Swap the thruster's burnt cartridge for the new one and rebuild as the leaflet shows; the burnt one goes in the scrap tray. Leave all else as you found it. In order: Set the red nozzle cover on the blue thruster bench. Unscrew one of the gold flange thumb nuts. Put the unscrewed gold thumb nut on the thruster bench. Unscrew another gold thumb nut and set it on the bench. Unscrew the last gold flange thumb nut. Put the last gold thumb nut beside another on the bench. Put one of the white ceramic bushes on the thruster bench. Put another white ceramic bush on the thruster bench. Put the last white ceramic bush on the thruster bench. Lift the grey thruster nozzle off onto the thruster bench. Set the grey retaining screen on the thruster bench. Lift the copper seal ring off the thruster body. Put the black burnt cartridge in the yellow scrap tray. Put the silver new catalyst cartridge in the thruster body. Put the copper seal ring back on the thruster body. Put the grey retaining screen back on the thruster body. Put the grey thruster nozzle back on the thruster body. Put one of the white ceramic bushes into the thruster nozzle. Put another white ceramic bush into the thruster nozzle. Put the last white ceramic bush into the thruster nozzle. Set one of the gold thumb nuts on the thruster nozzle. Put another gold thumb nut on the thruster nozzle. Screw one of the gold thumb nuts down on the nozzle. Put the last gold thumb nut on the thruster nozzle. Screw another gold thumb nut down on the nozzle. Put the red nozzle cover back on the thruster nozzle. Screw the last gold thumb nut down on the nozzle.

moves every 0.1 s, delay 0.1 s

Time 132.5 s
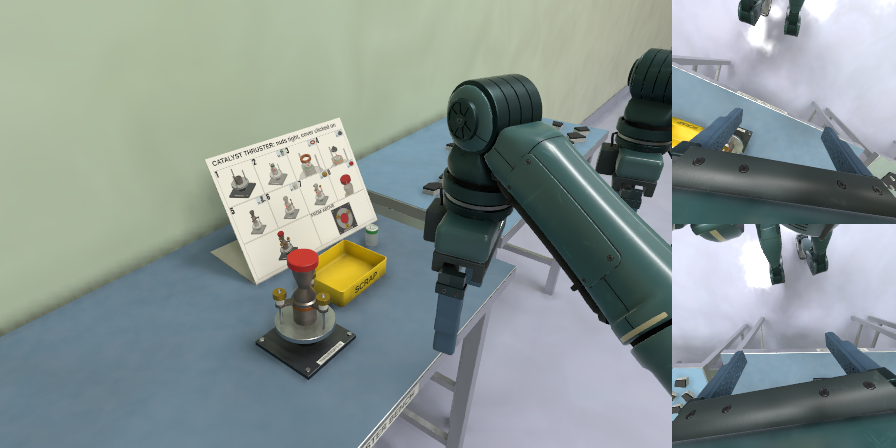C530 R601594399501600500455501411110e652573442 L534590350500600501454500411110e569569293

hold
R500498500 L500498500
R500492500e500492500 L500492500e500492500
R500484500e500483500 L500484500e500483499
R500477500e500478500 L500477500e500478500
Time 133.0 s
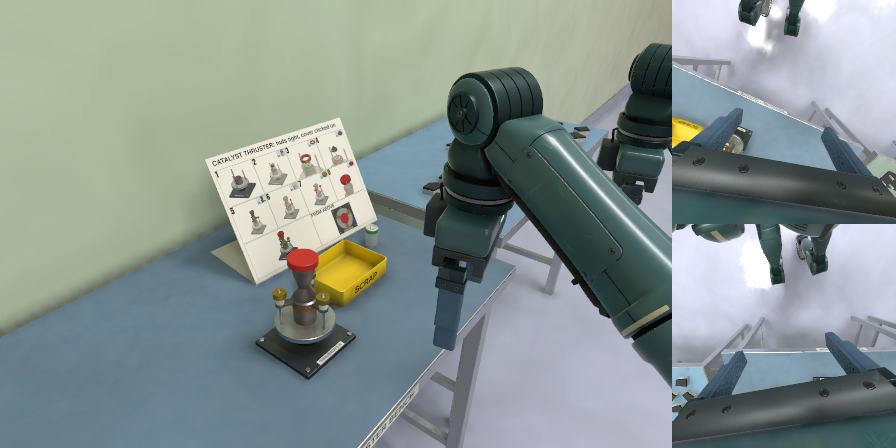C530 R601590399501600500455501411110e652570442 L534586350500600500454500411110e569566293

R500473500e499476498 L500473500e502477504
R500475500e499478498 L500475500e501478503
R500477500e500478499 L500477500e501478501
R500480500e500479501 L500480500e499480499
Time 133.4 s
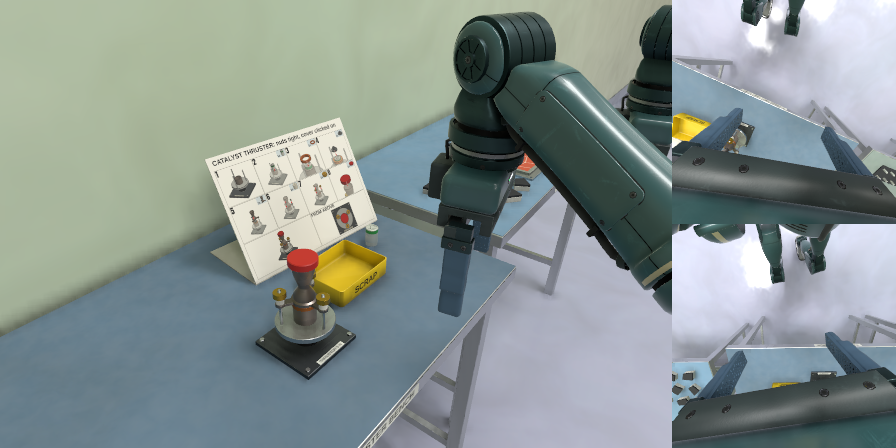C530 R601580399501600500455501411110e652560441 L534575350500600501454500411110e570556294

R500479500e500479500 L500479500e500479500
R500479500e500479500 L500479500e500479500
R500479500e500479500 L500479500e500479500
R500484500e501481502 L500484500e498481497
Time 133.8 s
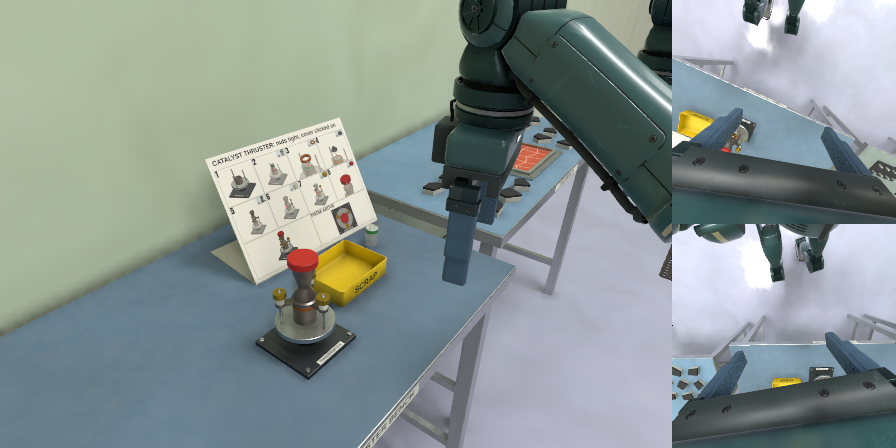C530 R601572399501600500455501411110e652553441 L534567350500600501454500411110e570549294

R500491500e501486503 L500491500e498485495
hold
hold
hold
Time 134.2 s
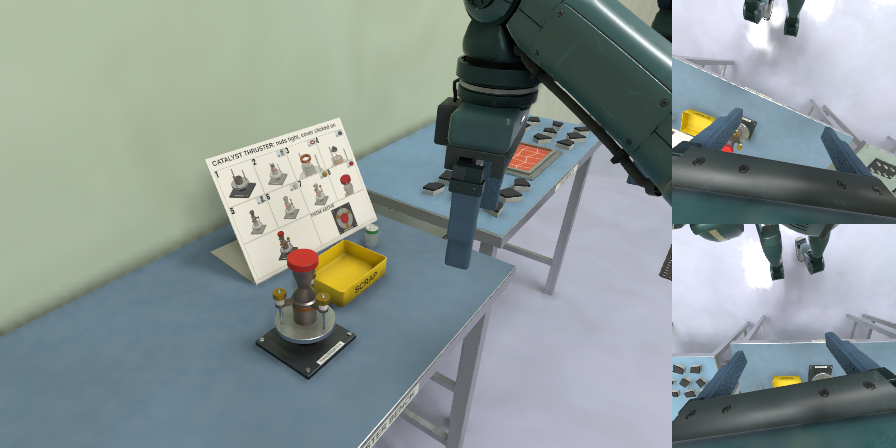C530 R601569399501600500455501411110e652548442 L534564350500600500454500411110e569544292

hold
hold
B503501499
B510504496
B521508492
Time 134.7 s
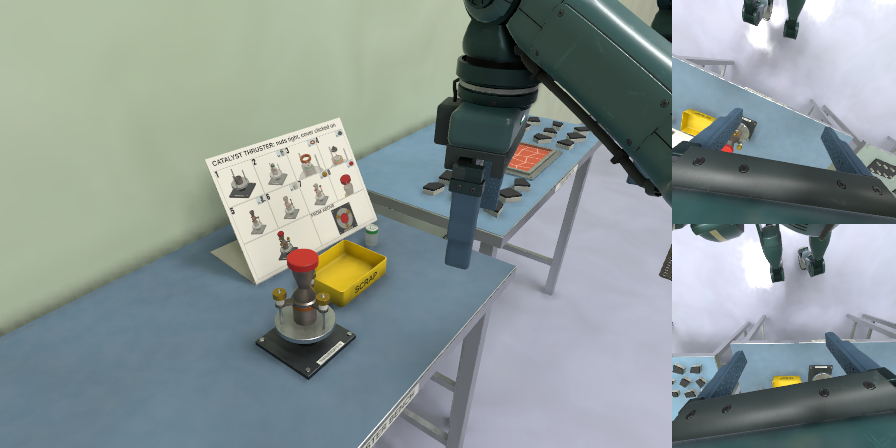C530 R601568399501600500454501411110e651548442 L534564350500600501454500411110e567544293

B532512488
B541515484
B549518481
B556520478
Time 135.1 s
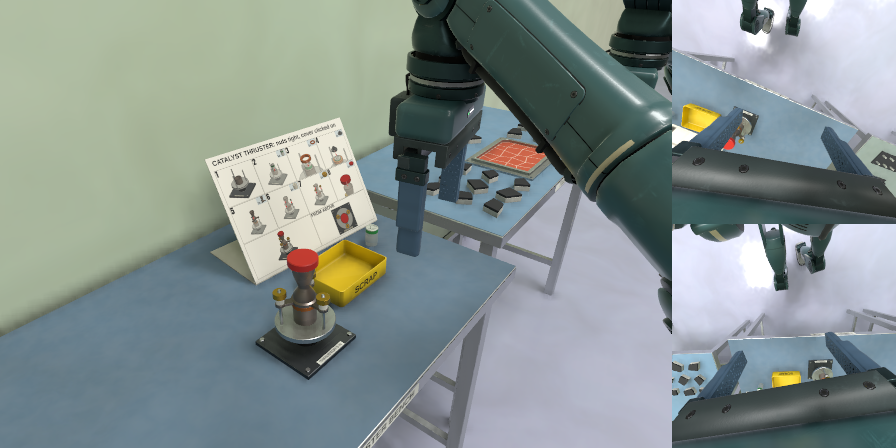C530 R590569403501600500452501412110e643548444 L522564356500600501451500413110e555544297

B561522476
B564523475
B565524475
B564523475
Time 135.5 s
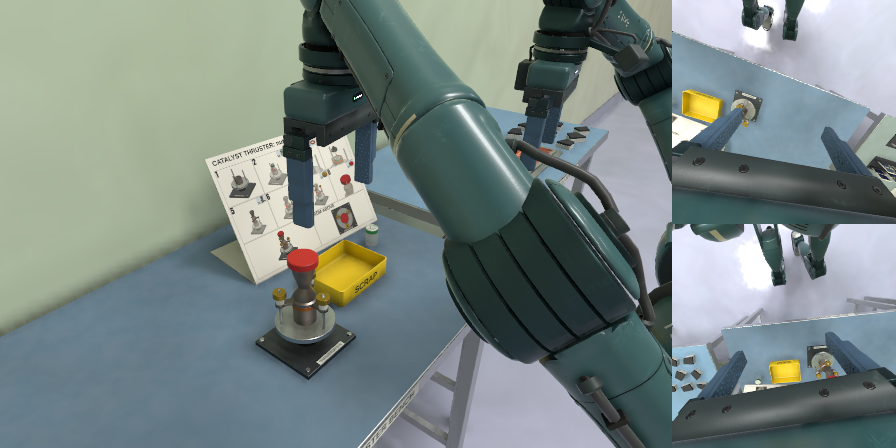C530 R566569412501600500445501417110e619548450 L494564370500600500445500417110e518544311

B561522476
B557521478
B551519480
B543516483
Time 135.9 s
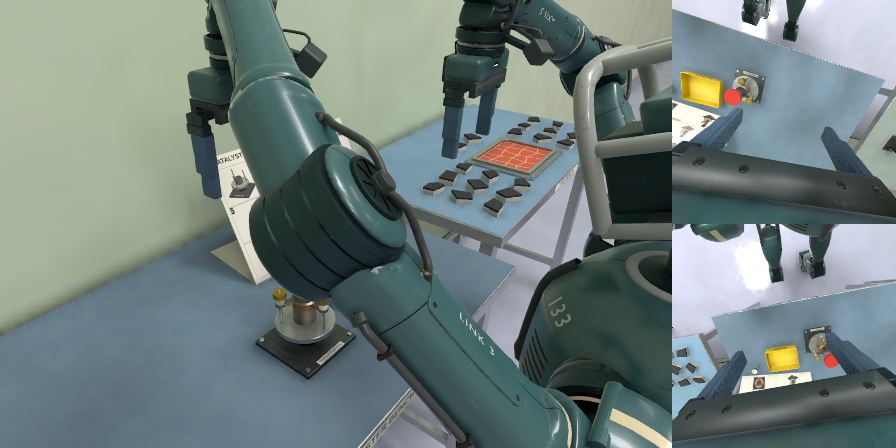C530 R547569421501600500440501420110e605548454 L473564384500600500440500420110e497544321

B535513486
B526509490
B515505495
hold
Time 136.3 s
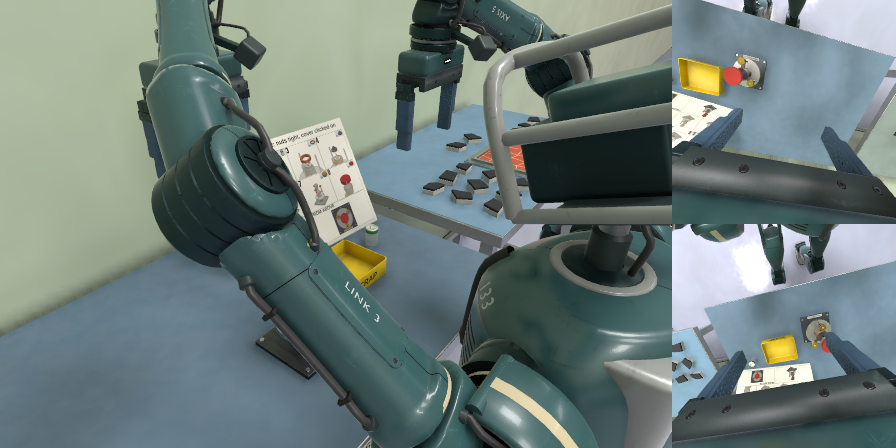C530 R533569428501600500436501423110e593548459 L457564394500600500436501423110e479544331

hold
hold
hold
hold
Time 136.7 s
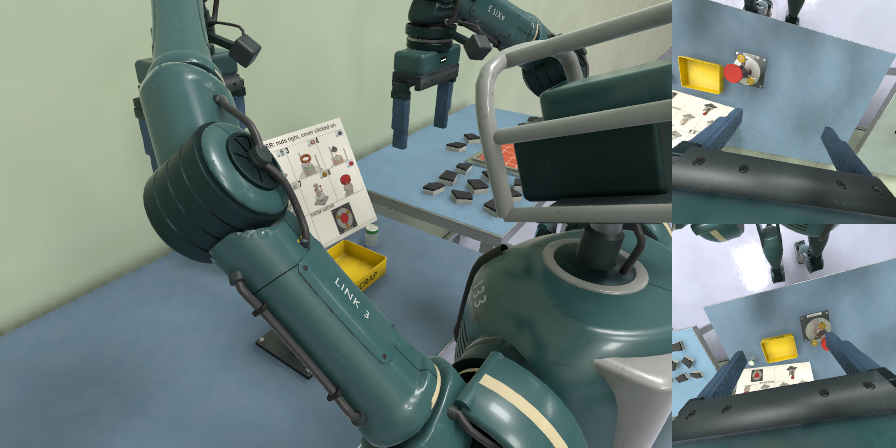C530 R533568428501600500436501423110e593548459 L458564394500600501436500423110e479544331

hold
hold
R489500499e495495494 L501511496500503500460
R477501498500500500460e488490487 L502523490500506500460
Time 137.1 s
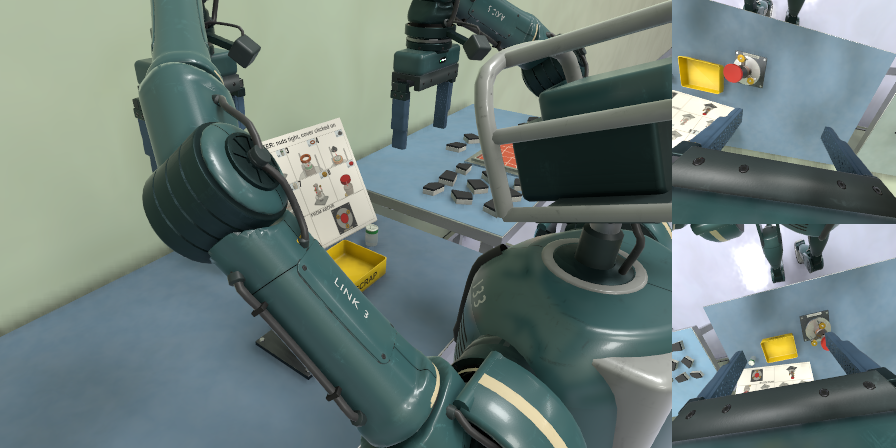C530 R533569428501600500436500423110e592547458 L458564394500600501436500423110e478544329

R462504496500500500460e480486481 L502537484500508500460
R453508496500500500460e470490480 L504546480500509500460
R449514497e462498484 L505551479500510500460
R450520498e460505487 L504552479500511499460
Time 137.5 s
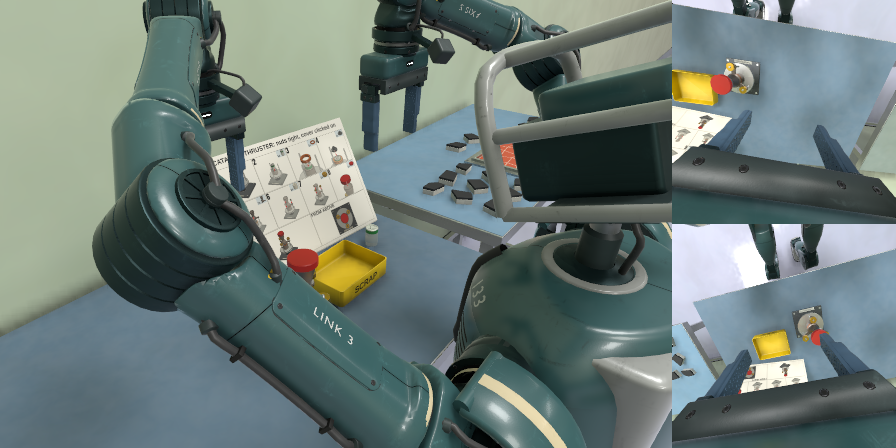C530 R519570427501600500436501423091e584543452 L459578388500600500428500430082e473547318

R454526498 L504551479500511499464
R457532497 L505552478500510500500
R462538498 L505552478500510500500e489521473
R468542498 L505551479500510500500e491520476
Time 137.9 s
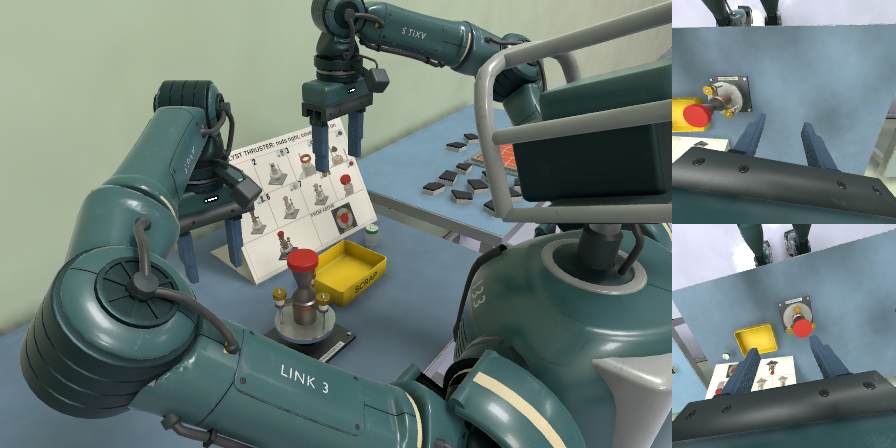C530 R497583425502600500436501423070e565548447 L461603378500600501417500444042e465559302

R476547499 L505550479500510500500e491523477
R481550499 L505550479500510499500e492524479
R486551500 L504541483500509499500
R491551500 L503530487499507500500
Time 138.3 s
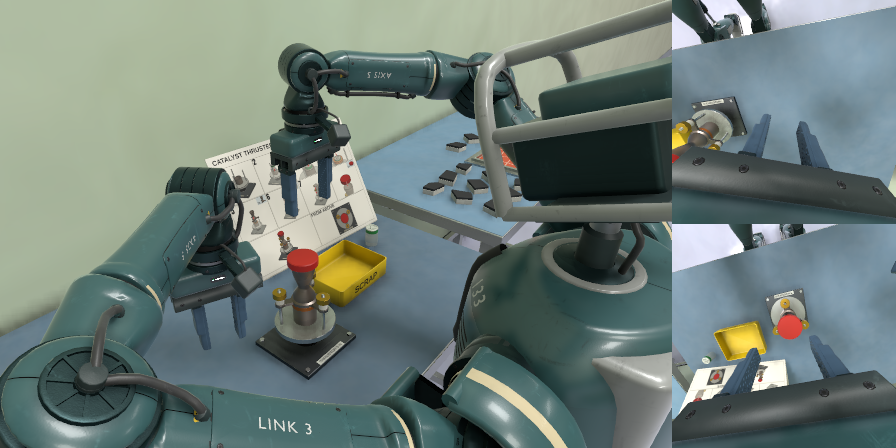C530 R488603425502600500437501423070e558556449 L463624369501600501410501456037e462568293

R495542500 L502515493500504500500
R498529501 L501505498500502500500
R500515500
hold
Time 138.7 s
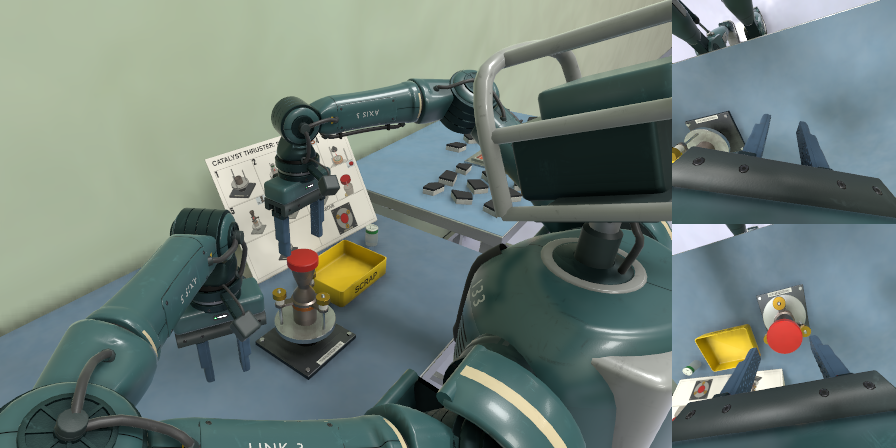C530 R486619425501600500437501423070e556561452 L464630367500600501408501462037e461570292

hold
hold
hold
R500505499
R500510498
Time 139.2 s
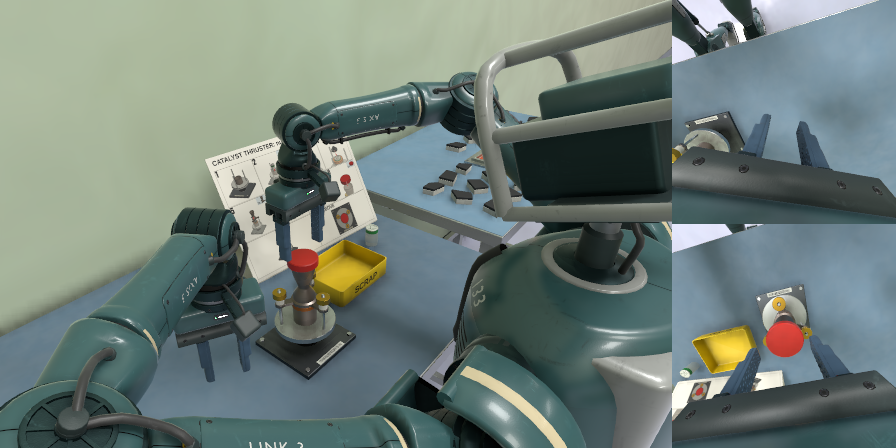C530 R486620424501600500437500423070e556562452 L464630367500600500408500462037e461570292

R500513498
R500512499
R500509499
R500506500
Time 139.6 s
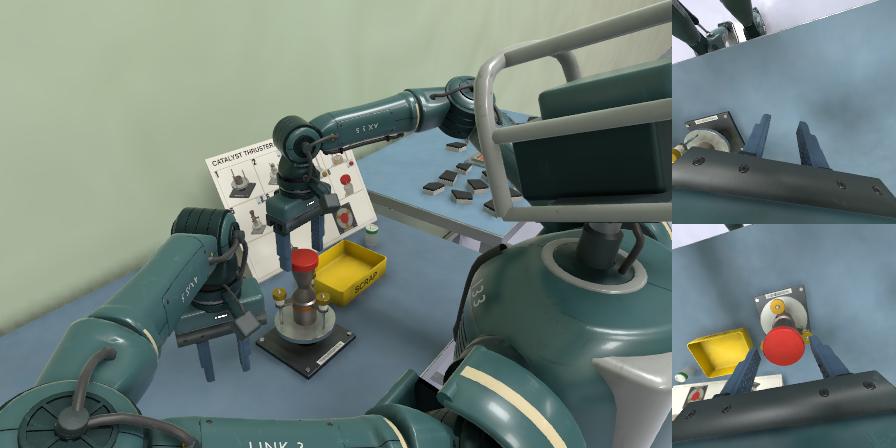C530 R486625424501600500437500423070e555564453 L464630367500600500408500462037e461570292

R500503500
hold
R501500500500500500476
hold
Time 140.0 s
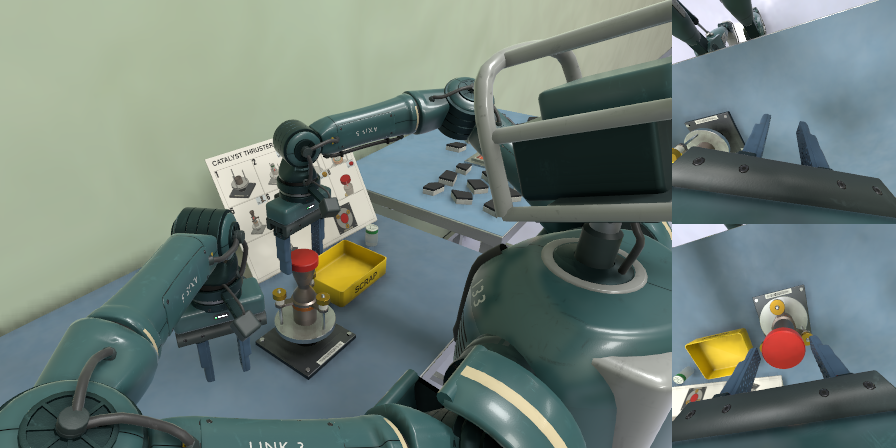C530 R486625424501600500437500423070e555564453 L464630367500600500408500462037e461570292

R500500500
hold
hold
hold
R500498500 L501500502
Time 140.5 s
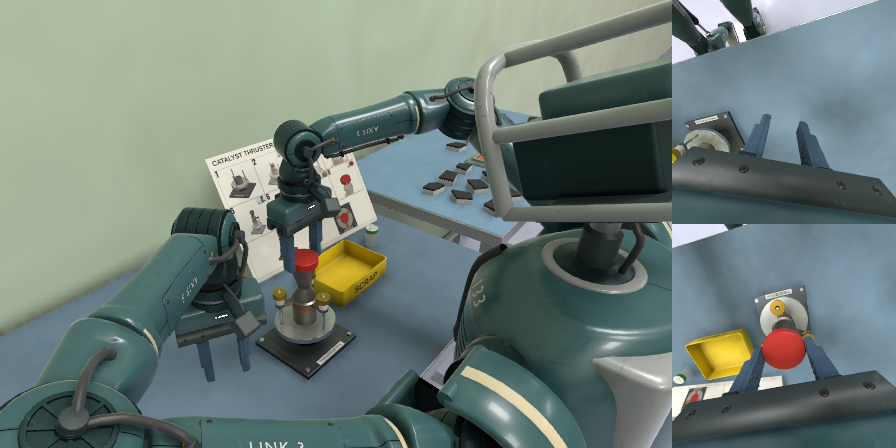C530 R487625424501600500437500423055e555564453 L464630367500600500408500462037e461570292

R500492500 L507500509
R503484502 L516500519
R516484510 L527500531e500484536
R532489520 L534500541e502481547
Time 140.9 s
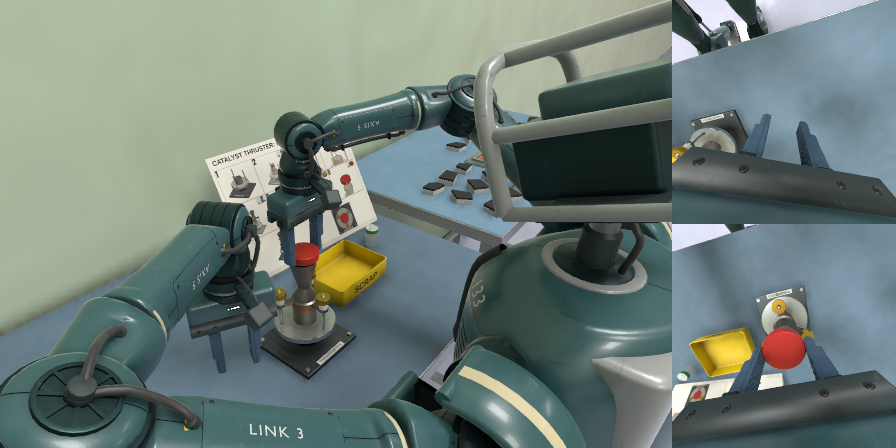C530 R489621425501600500437501423055e558562454 L470630374500600500408500462037e461566300

R543495529 L536499546e504483554
R548500532 L536500547e507486555
R548505531 L535500547e510489555
R548507531 L533500547e513493554
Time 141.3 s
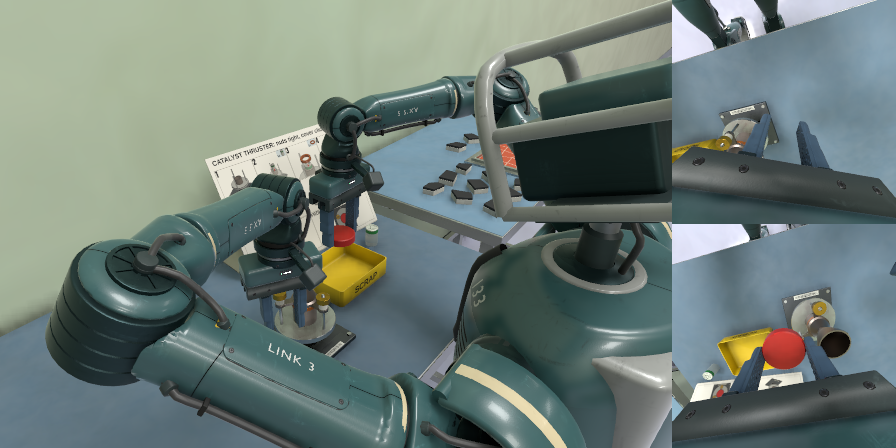C530 R508620438500600500437500423055e578562465 L485630394500600500408500462037e464560323

R549510531 L531501549e516497554
R548512530 L527504548e518501550
R547515530 L517508539
R546518530 L507511527
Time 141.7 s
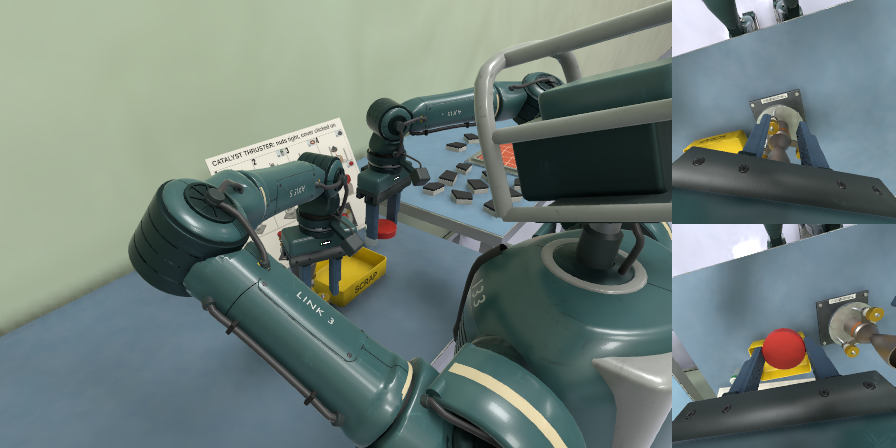C530 R526624449500600499437500423055e595566472 L496631412500600500408500462037e469559341

R544522529e549522506 L501508513
R543526528
R541530526 L499500500
R539535525 L499500500
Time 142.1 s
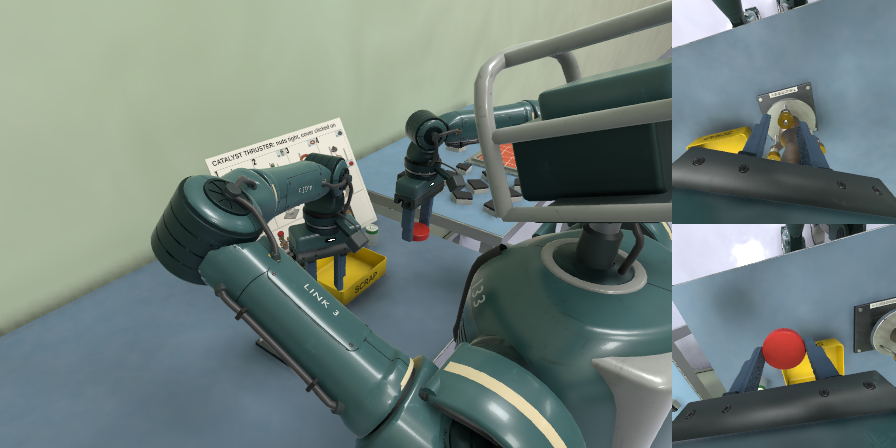C530 R546635463501600499437500423055e620580475 L496634416500600500408501462037e471562348

R533540523
R529545520
R523550516
R516551511501500500500
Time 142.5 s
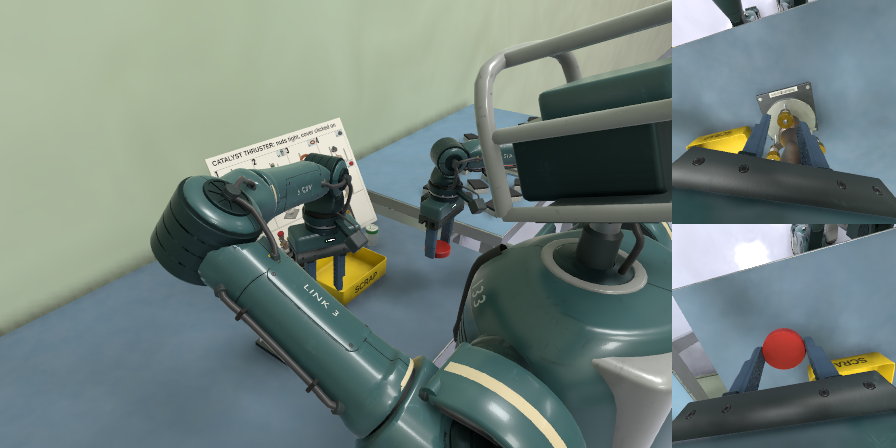C530 R558651471501600499437500423055e631589473 L496634417500600500408501462037e471562348

R509544506
R504533503
R501519501
hold
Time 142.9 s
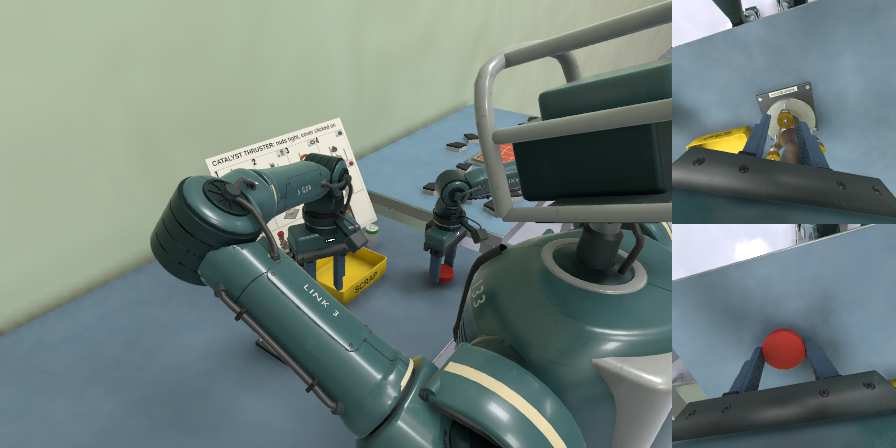C530 R561669473501600500437501422055e634595473 L496634417500600500408501462037e471562348

hold
hold
hold
R500502500 L499505501
R500505500 L498511502
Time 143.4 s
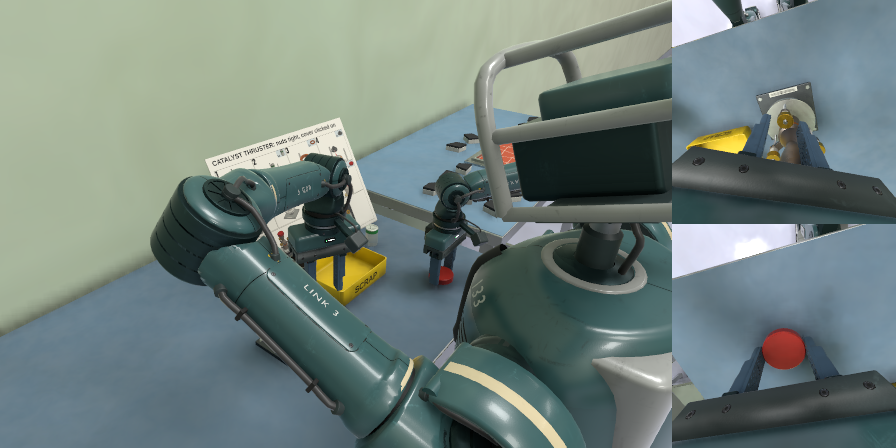C530 R561669473501600500437501422055e634596473 L496634417500600500408501462037e471562348

R500507501 L497514502
R500507501 L498513502
R500505500 L499509501
R500503500e502504500 L500506500
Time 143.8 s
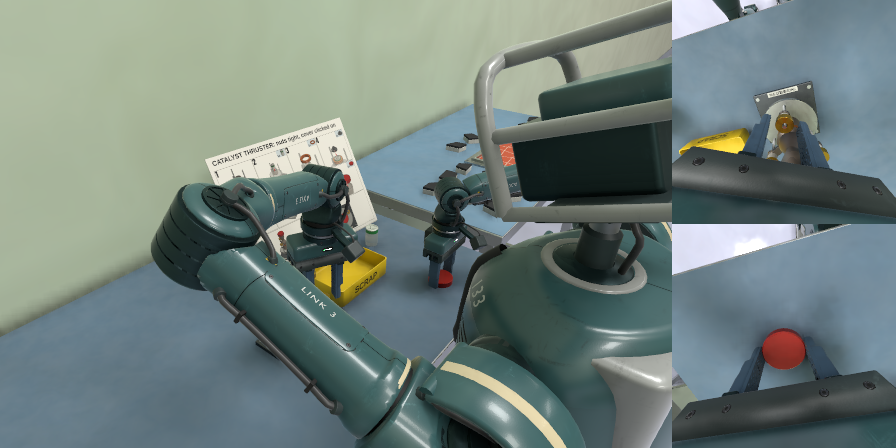C530 R561671473501600500437500422055e633596473 L495639417500600500408501462037e470565349

Re502504500 L500504500
hold
hold
R500503500500500500514 L500500500500500500475
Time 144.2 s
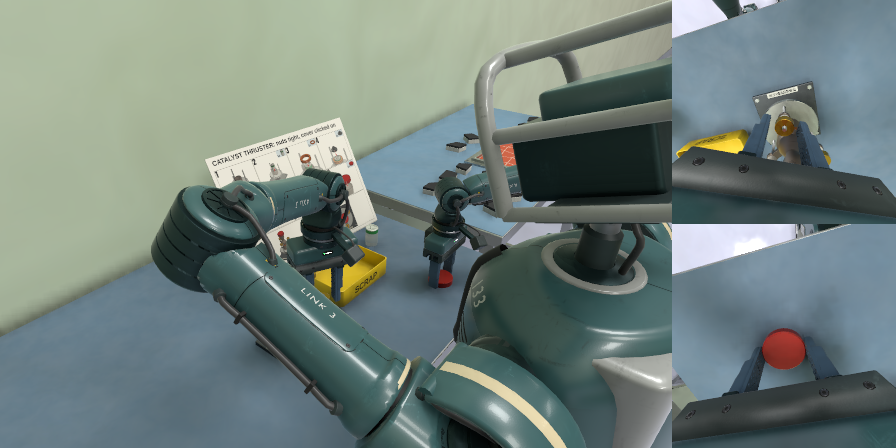C530 R561671473501600500437500422055e634597473 L495640417500600500408501462037e470565349

hold
hold
hold
R501499500 L500500501500498500500
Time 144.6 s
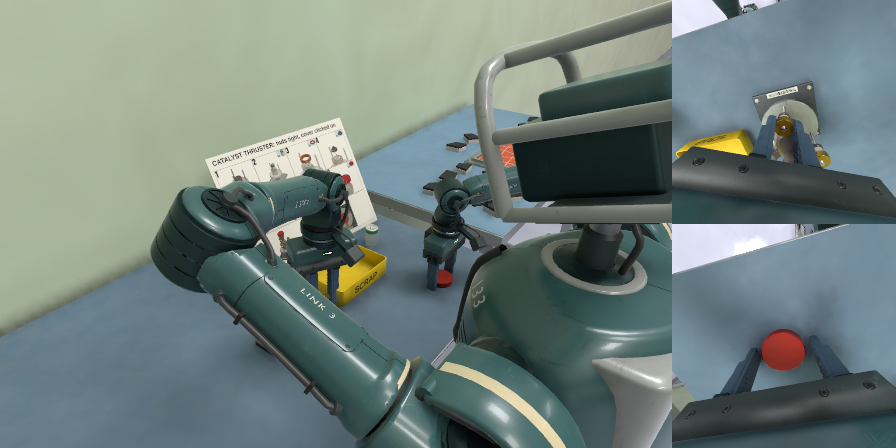C530 R561672473501600500437500422069e634597473 L495641417500600500408501461023e470565349

R501493500 L500500501500486500500
R500484500500501500500 L500500501500474500500
R499481500500506500500 L500500501500468500500e507489501
R500481499500511500500 L501500501500468500514
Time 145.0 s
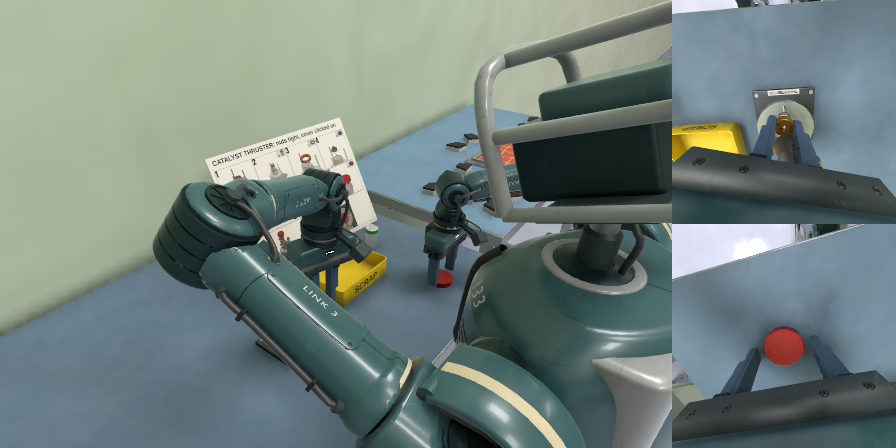C530 R561667473501600500434500425069e635596473 L495641417500600500424500436022e471563350

R499481499500516500500 L501500501500479500505
R497480498500519500500 L499500501
R495479497500520500500 L492500501
R495480496499520500468 L488500503
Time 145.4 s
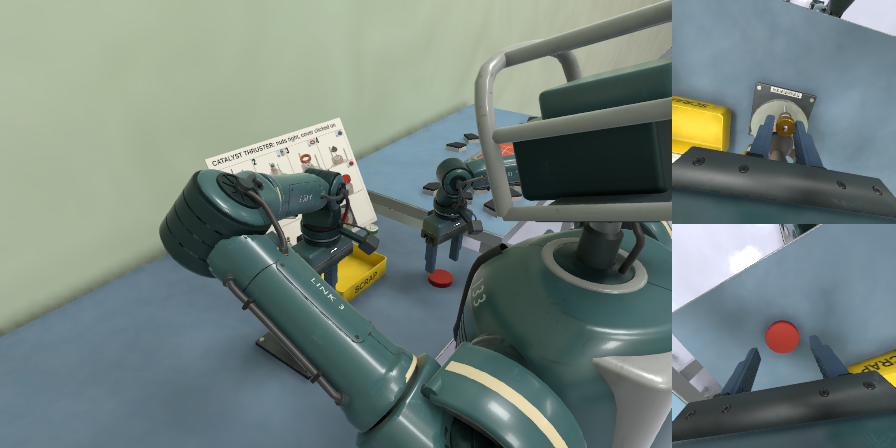C530 R560658472501600500417501444069e635595473 L494640418501600500437501423027e472562350

R494481496499520500500 L495500507
R492481495500520500500 L504500508500500501500
R490482493500519500500 L516500498
R489483492500520500500 L522500488
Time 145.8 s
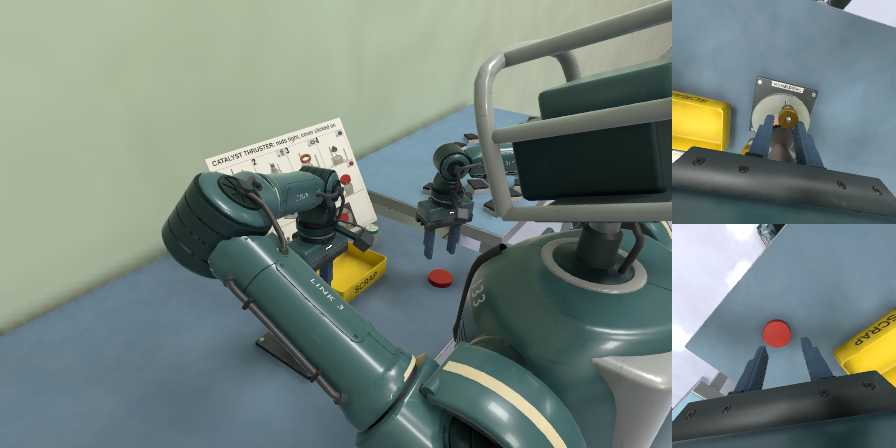C530 R557651470501600500406501467042e633593473 L493641420499600500437499422028e473562351

R490484492499520500500 L515499485
R489486492499520500500 L502499489
R487487491500520500500 L487499501
R485488490500520500500e485487503 L480500513e499506504
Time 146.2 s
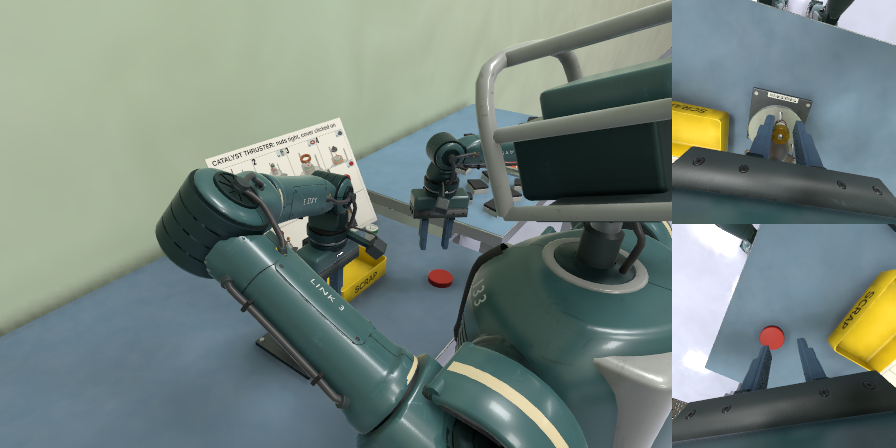C530 R552644466501600499400501500037e627589475 L497640415500600501436501423028e472561348

R484489490500520500500 L486500516e504504510
R484490490500520500500 L500501511
R484490489500520500500 L515500499
R484491489499520501500 L521500488
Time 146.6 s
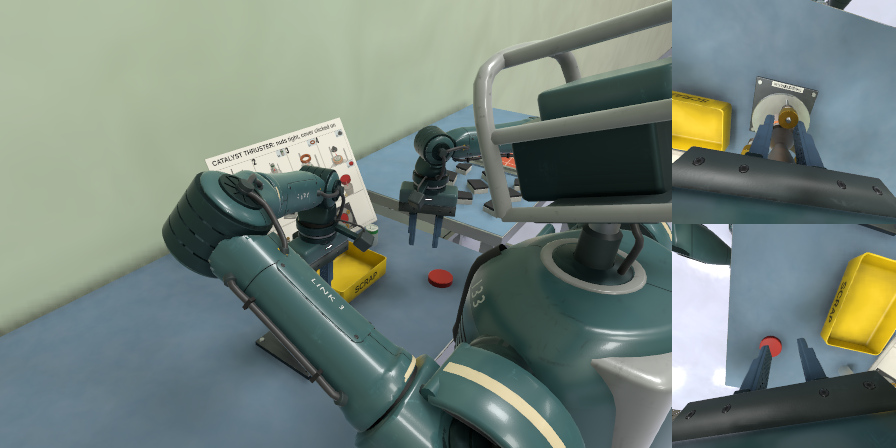C530 R545639462501600499404501529037e619584476 L494640419499600500437499423029e473562351

R486493490499519501500 L515499485
R488495491500519500500 L502499489
R490496494500518500500 L486500501
R492497495500515500500 L479500513
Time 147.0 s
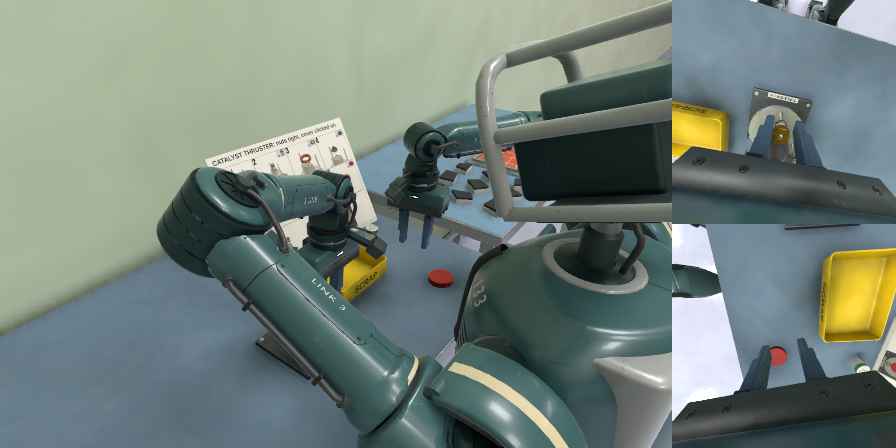C530 R540637458500600499416501554037e613581477 L497640415500600501436501423028e472561348

R496499498500509500500 L486500516
R498500499 L500501511
L516500499e507494504
L521500488e505489496
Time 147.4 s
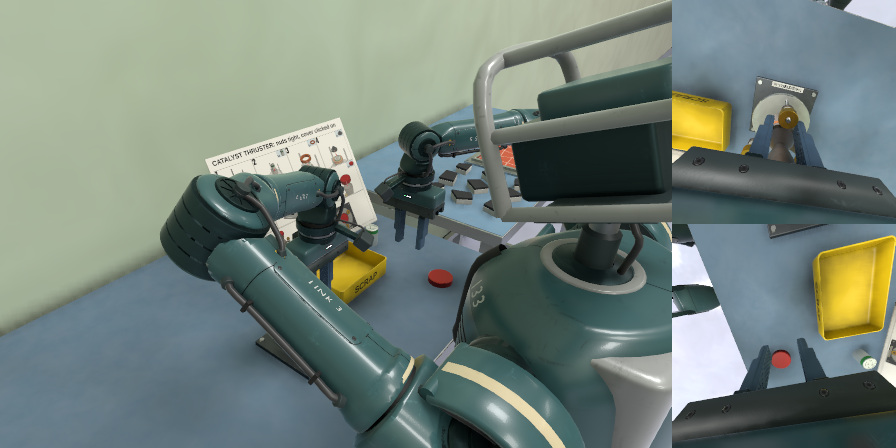C530 R538637457500600499420501561037e612580477 L494640419499600500437499423028e473562351

L515499486
L501499489
L486500501
L479500513
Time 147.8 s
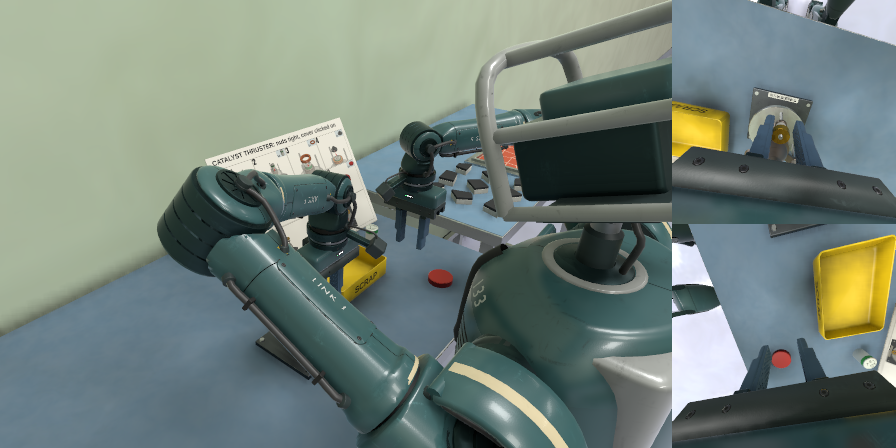C530 R539637457500600499420501561037e612580477 L497640415500600501436501423028e473560348

L486500516
L500501511
L516500499
L521500488e504490496
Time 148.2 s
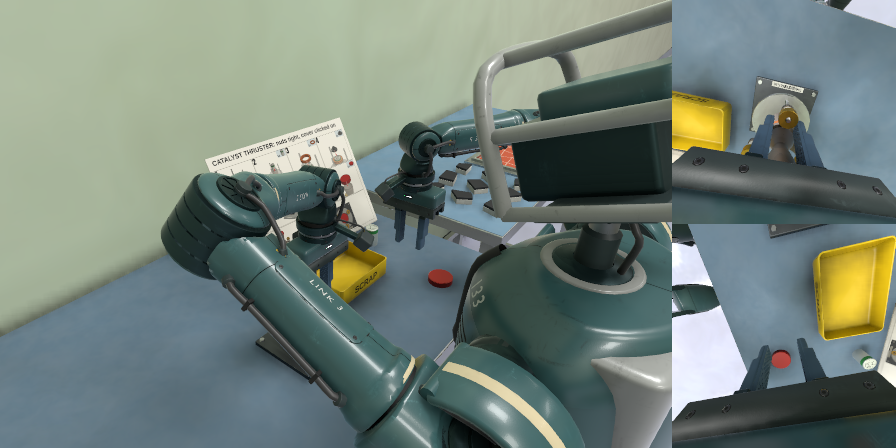C530 R539637457500600499420501560037e612580477 L493640420499600500437499423028e472562351

L516499485
L502499489
L486500501
L479500513
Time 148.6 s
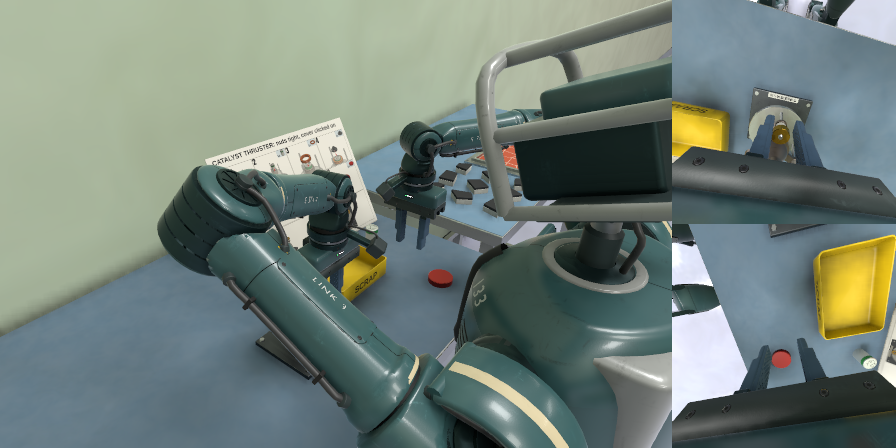C530 R539637457500600499420501561037e612580477 L497640415500600501436501423028e472560348

L486500516
L500501512
L515500499
L521500488
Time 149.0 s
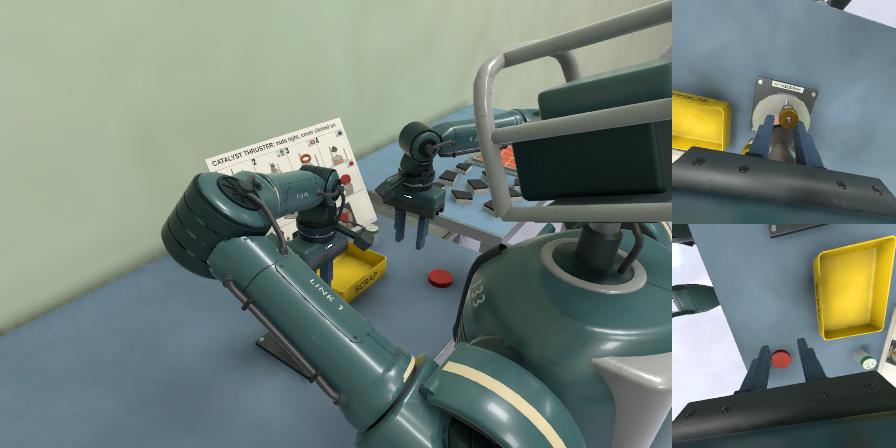C530 R539637457500600499420501560037e612580477 L494640419499600500437499423028e473562351

L516500485e501491490
L502499489
L486500501
L479500513
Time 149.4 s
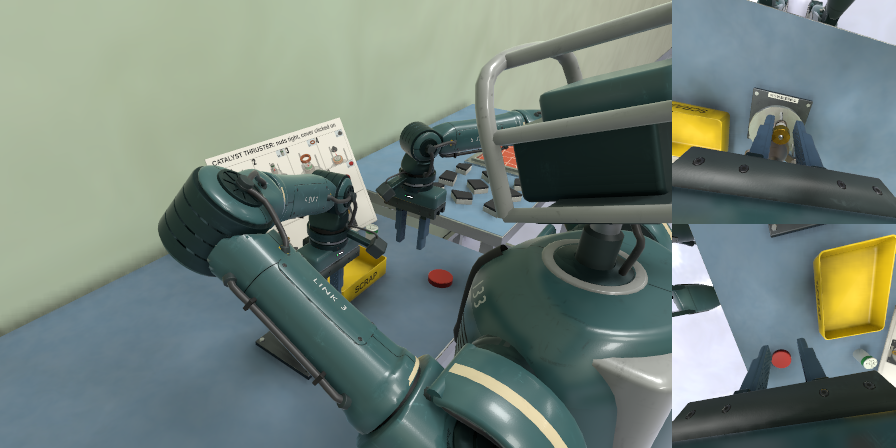C530 R539637457500600499420501561037e612580477 L497640415500600500436500423028e473560348

L486500516
L500500511
L515500499
L521500488
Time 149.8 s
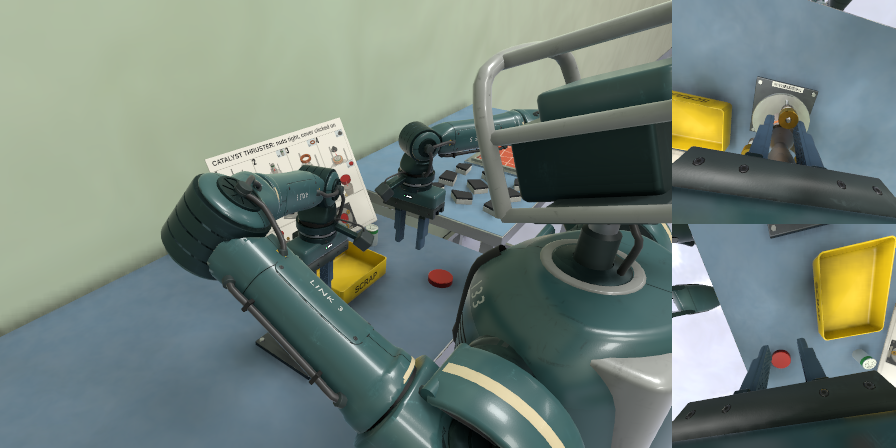C530 R539637457500600499420501560037e612580477 L494640419499600500437499423028e473562351

L515499485e500491491
L502499489e497494490
L486500501e496501496
L479500513
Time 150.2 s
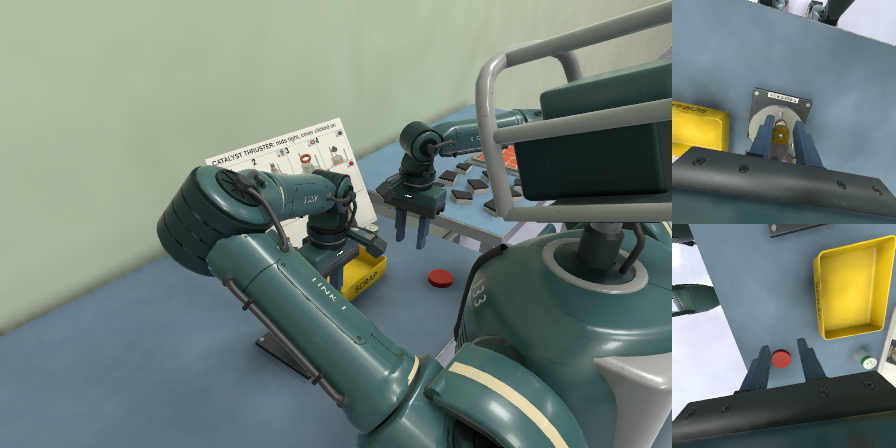C530 R539637457500600499420501561037e612580477 L497640416500600501436501423028e472560348

L486501516
L501501512
L515500499
L521499488
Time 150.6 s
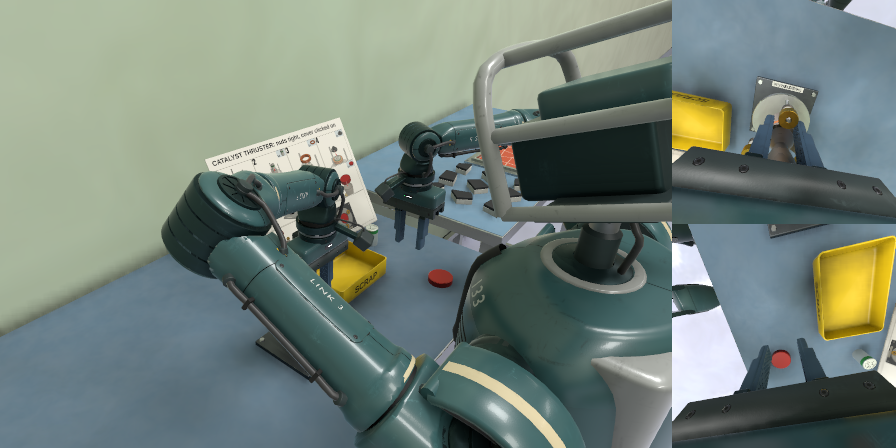C530 R539637457500600499420501560037e612580477 L494640419499600500437499423028e473562351

L515499485
L502499489
L487500501
L480500513e499506504
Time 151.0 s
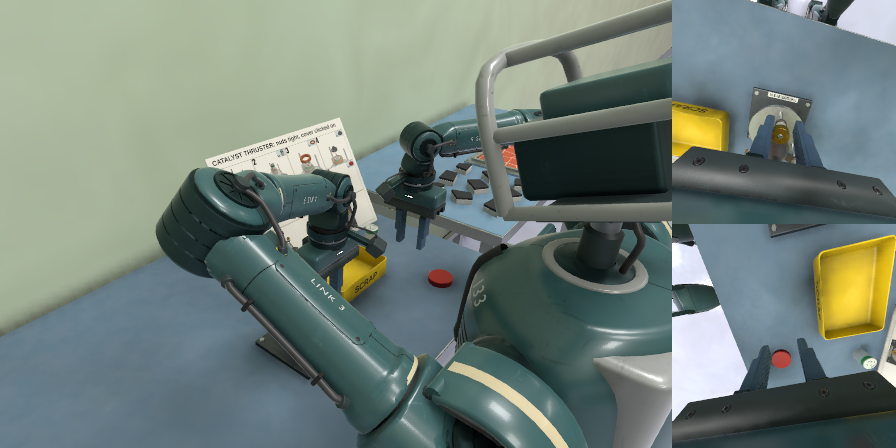C530 R539637457500600499420501561037e612580477 L497640415500600501436500423028e472560348

L486500516e503505510
L500500512e506501510
L515500499
L521500488
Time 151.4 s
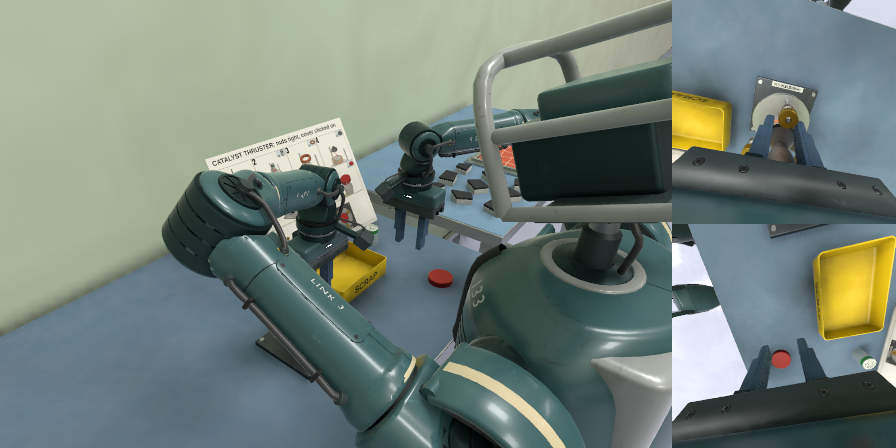C530 R539637457500600499420501560037e612580477 L494640419499600500437499423029e473561351

L516500485
L502499489
L486500501
L478500512
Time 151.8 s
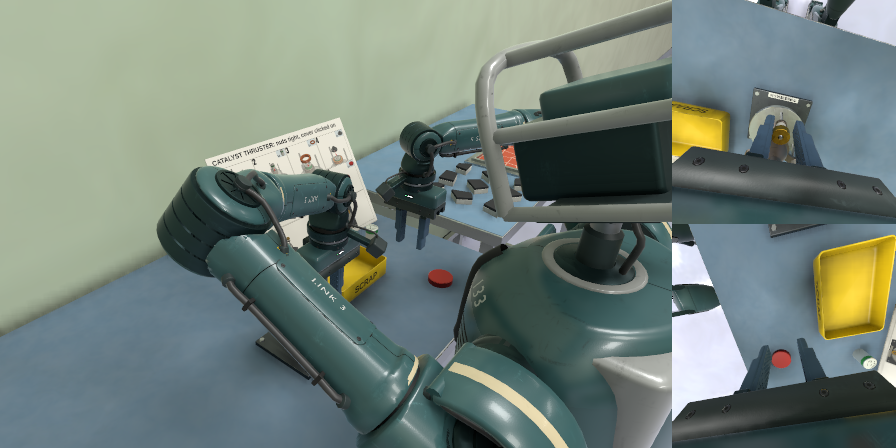C530 R539637457500600499420501561037e612580477 L497640415500600501436501423028e472560348

L481500511
hold
hold
hold
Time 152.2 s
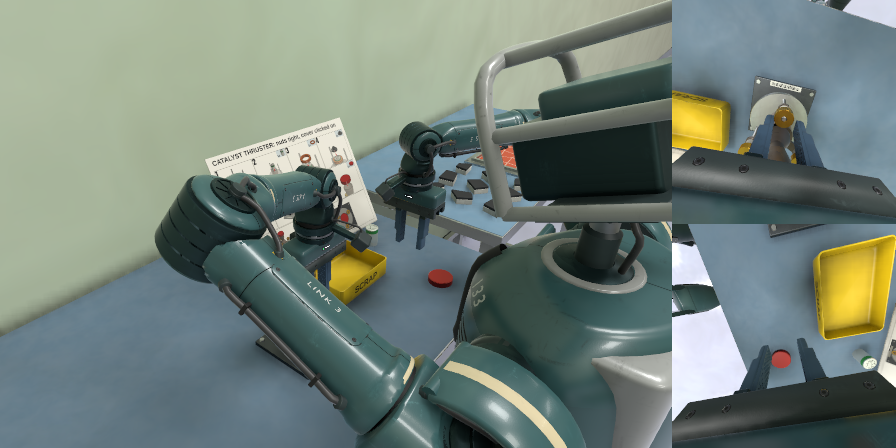C530 R539637457500600499420501561037e612580477 L492640419500600501437501423028e471562349

L502500504
L507500507
L516500499e507494504
L522500487e505489496
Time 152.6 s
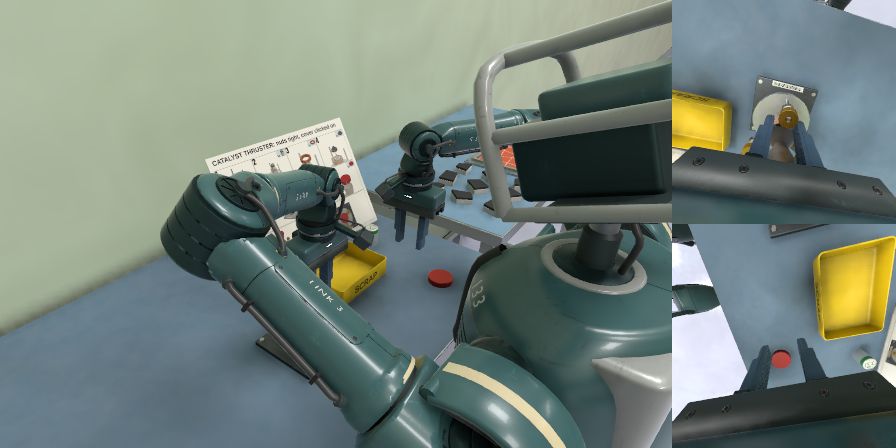C530 R538637457500600499420501560037e612580477 L494640419499600500437500422028e473562351

L516500484
L502500489
L485500502
L479500513
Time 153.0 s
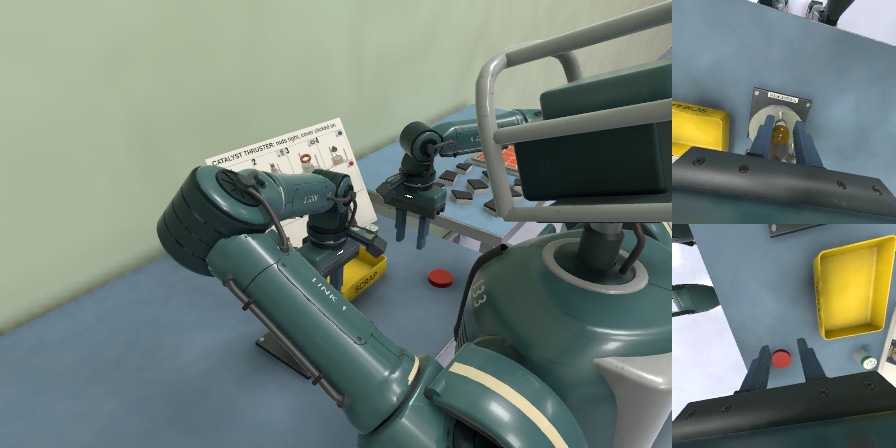C530 R539637457500600499420501561037e612580477 L496639416500600501436501423028e472560348

L486501516
L501501511
L516500499
L522499487e505489496
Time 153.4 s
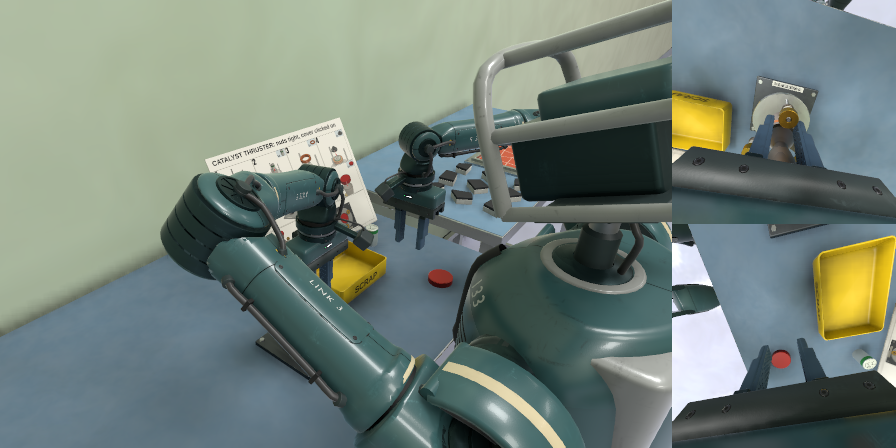C530 R539637457500600499420501560037e612580477 L494640419499600500437499423028e473562351

L515499485
L502499490
L486500502
L479500512
